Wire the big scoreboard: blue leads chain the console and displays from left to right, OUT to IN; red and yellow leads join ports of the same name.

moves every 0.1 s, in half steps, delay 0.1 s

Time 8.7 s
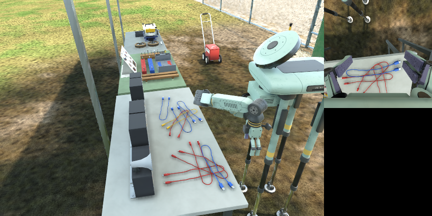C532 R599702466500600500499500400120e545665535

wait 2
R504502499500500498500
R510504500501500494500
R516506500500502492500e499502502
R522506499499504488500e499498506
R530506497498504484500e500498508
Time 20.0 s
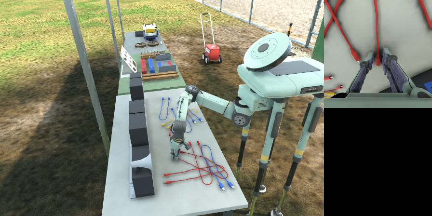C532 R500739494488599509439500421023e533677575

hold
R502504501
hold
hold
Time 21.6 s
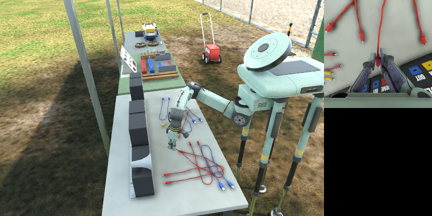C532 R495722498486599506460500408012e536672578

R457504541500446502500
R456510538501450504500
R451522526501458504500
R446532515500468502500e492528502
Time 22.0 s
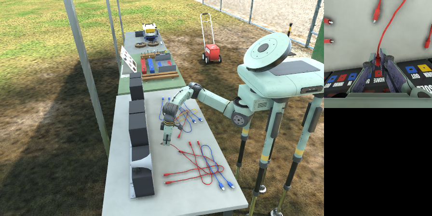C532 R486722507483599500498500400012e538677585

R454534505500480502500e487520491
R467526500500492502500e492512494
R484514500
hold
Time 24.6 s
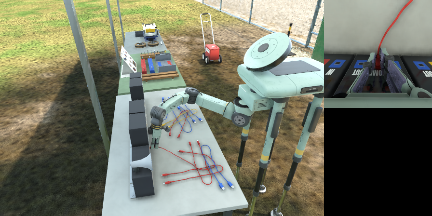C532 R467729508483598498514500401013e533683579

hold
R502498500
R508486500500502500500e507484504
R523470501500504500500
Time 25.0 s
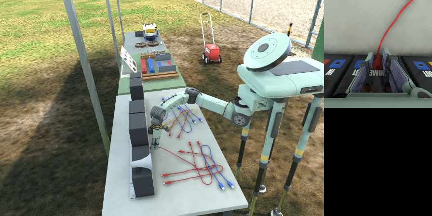C532 R468729508482598498514500401023e533683579

R549464498500512500500
R575472496500520498500
R597488493501528498500e525476527
R611504490499534496500e525476525
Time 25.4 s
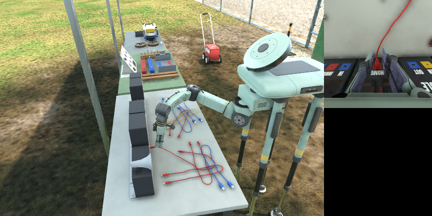C532 R477723507482598499506500400023e536679583

R617512488499534496500e522482523
R613518489499530496500e519486518
R600528490499526496500
R582536490499522496500
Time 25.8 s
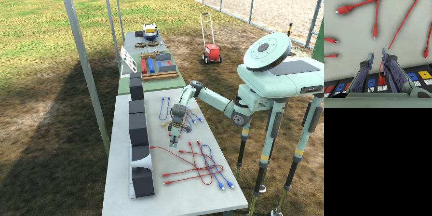C532 R501724505483599503483500402023e541674588

R556536495499516496500
R536530497
R518518498500504498500
hold
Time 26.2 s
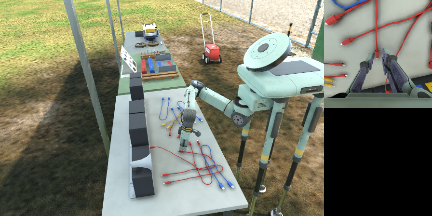C532 R514731504485599504471500404023e542675590

hold
hold
R495518505500496500500
R492536508500492500500e499518506
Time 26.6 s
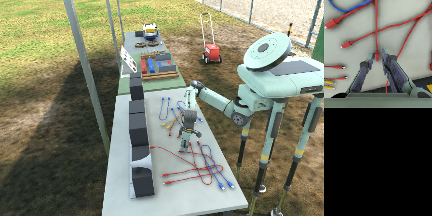C532 R515732504486599504470500405023e542676589

R493540506e499516506
R499530502
R502516500
R500506500
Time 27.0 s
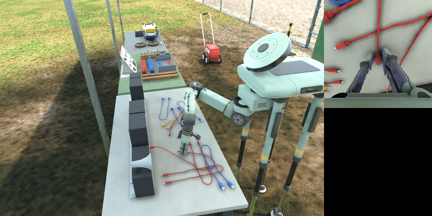C532 R514739505486599504474500404023e542679591

R500504500500500500477
hold
hold
R500504502502500500500
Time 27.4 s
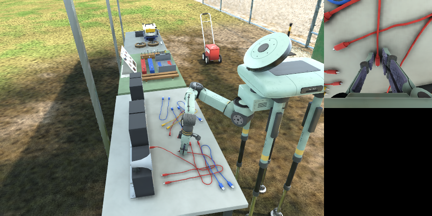C532 R514740504485599503474499404019e542679591

hold
hold
hold
hold
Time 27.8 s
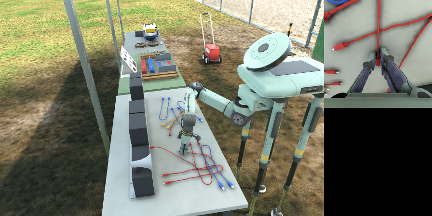C532 R514740504485599503474499403012e542679591

hold
hold
R500482508502498500500
R497460515
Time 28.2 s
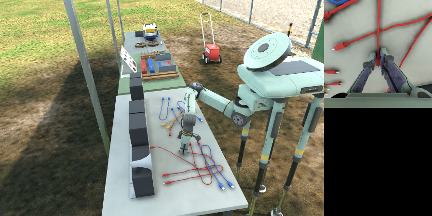C532 R514740504485599503474499403012e542679591

R491434529500494500500
R483420549500490500500e539476532
R471432575500488500500e551486547
R458454597500488502500
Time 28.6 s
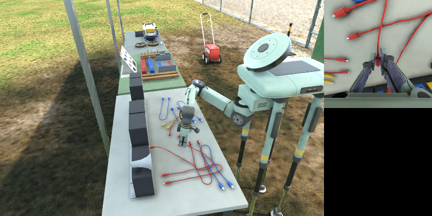C532 R512730509485599503477500403012e547676595

R448478609500488502500
R444492616502486501500e552528551
R444500616502486501500e548528544
R444502616502488501500e544524537
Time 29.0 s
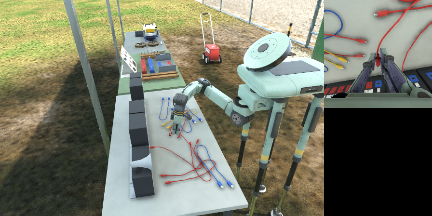C532 R503721530484599501486499401012e558680607

R442504617500488502500e538522530
R443502615500486502500
R442500617500484502500
R445502612502484501500e513518511
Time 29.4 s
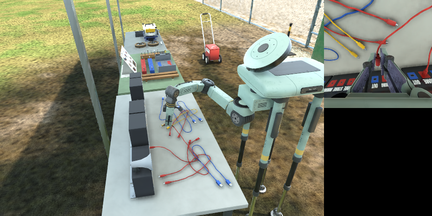C532 R489721558484599500497499400012e566685614

R444504608503486503500e508510506
R442508600503486503500e498508500
R439518581500488502500e482514492
R438528558500490502500e472514486
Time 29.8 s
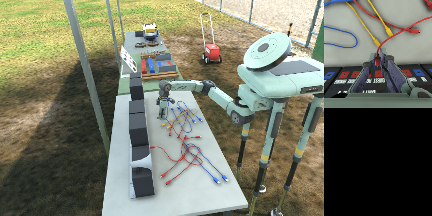C532 R478722581483599498509500400012e568689615

R448532531
R459528510503496503500
R477516497
hold
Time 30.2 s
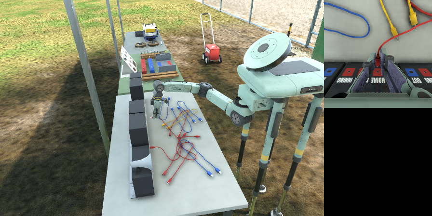C532 R467728590483598497514500401012e562692612

R500500498500500500500
hold
R500500500
R498500500
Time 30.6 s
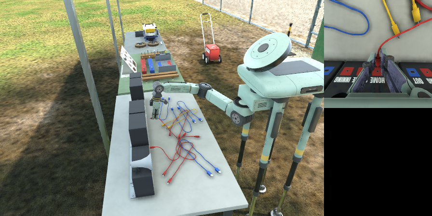C532 R466729589482598498514500401012e561692612

R492500500
R483500498
R479500497
R479500497
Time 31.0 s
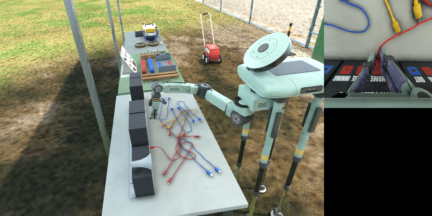C532 R464729589482598497514500401012e560692611

R483500498
R485500497500500502500
R487500499
R487500499499500502500
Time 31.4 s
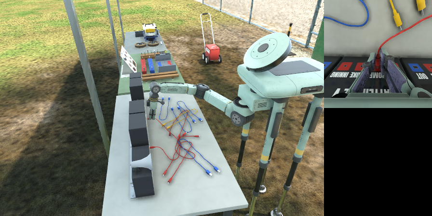C532 R460729589482598498514500401012e557692608

R485500497499500504500
R481500498
R479500497
R479500497499500506500
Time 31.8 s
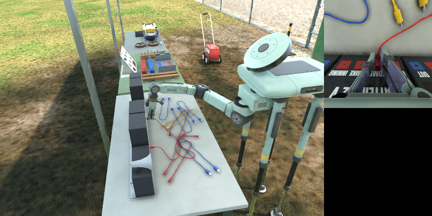C532 R458729588482598497514500401012e555692607

hold
R481500498
hold
hold
R491500498501500504500e500492500
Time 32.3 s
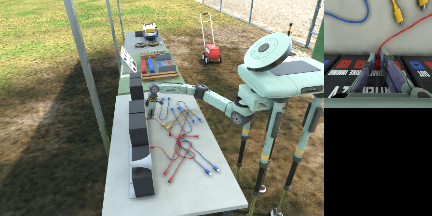C532 R458729588482598497514499401011e554692607

R498500500500500502511e505492503
R500500500500500500500
hold
hold
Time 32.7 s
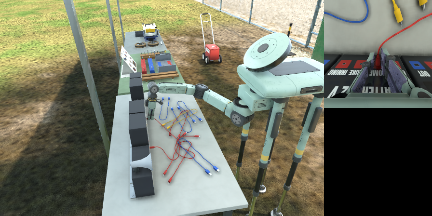C532 R458729588483599497514499401019e554691607

R502496500
R509484496500498502500
R518468488500494500500
R527462458500488500500
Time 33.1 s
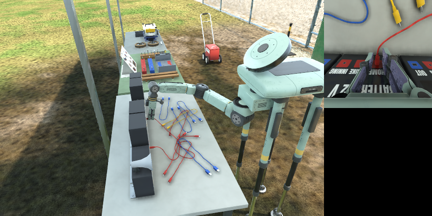C532 R459727588482598497515500401023e555691607

R531468425500482500500e504484501
R531480398500478498500e497488495
R530490386500476498500e485494487
R527500380500476498500e479496482
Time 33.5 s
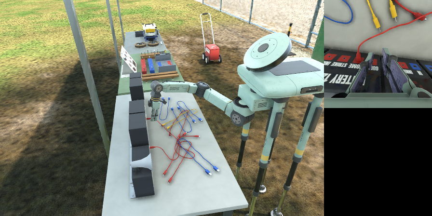C532 R465721571483598495528500404023e556688607

R526502378500476498500
R527500380500476498500
R527500380500476498500e465498467
R527500380500478498500e464492463
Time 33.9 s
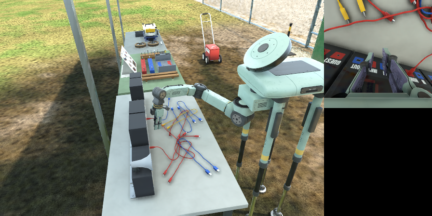C532 R471721545485599493545500411023e550687603

R528500378500478498500e458492455
R527500382500476500500e460496454
R527500382500476500500e459496448
R526500378500476498500e457494441
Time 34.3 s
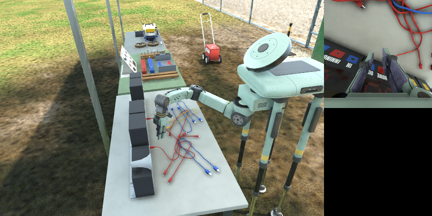C532 R477721520487599491559501420023e542686593

R527500380500478498500e457492434
R527500382500478500500e458496430
R526500378500476500500e458498422
R525500381500476500500e464492420
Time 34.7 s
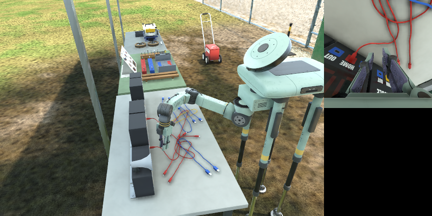C532 R482721497489599489571500429023e533684579

R527502380500476500500e467494415
R526508387498478500500e472500418
R524518395498480499500e477504423
R520532413500484500500e482512434
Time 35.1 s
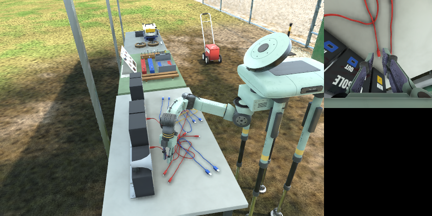C532 R488722472491599488582500442023e526683561

R517542428500488500500e485520446
R512546448500492500500
R507536469
R503520487498498500500
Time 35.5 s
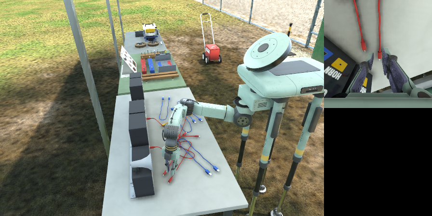C532 R492731456493599488587500450023e522686549

R501506498
hold
hold
R500518498
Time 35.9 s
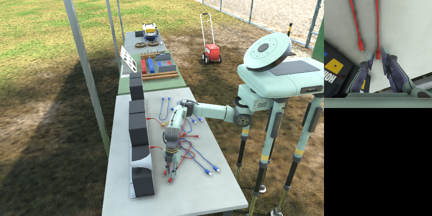C532 R492732455493599487587500451023e522688548

R500536498
R502540500
R500532500
R500516500
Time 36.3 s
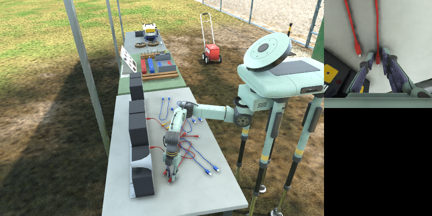C532 R492739455493599487587500451023e521691548

hold
R500504500500500500477
hold
hold
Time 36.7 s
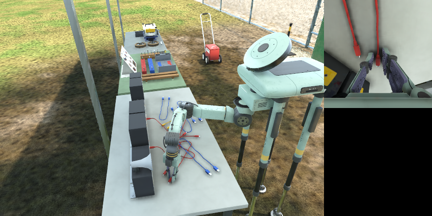C532 R492739455493599487587500451020e521692549

hold
hold
hold
hold
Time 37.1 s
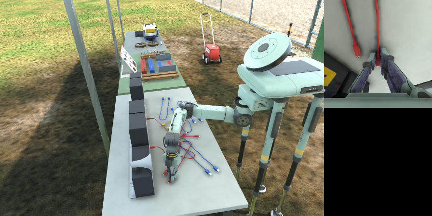C532 R492740455493599487587500451012e521692549

hold
hold
hold
R504488501500496500500
R512474499500492500500e502482500
